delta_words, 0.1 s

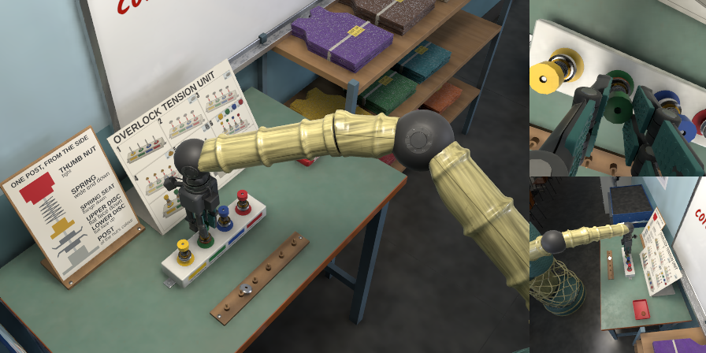R -163 1175 894, 0 100 0, 58 0 82, 24. Camera 1291, -1 75 67, 100 1 0

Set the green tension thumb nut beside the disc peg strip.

R up 1 ccw 2 close 24
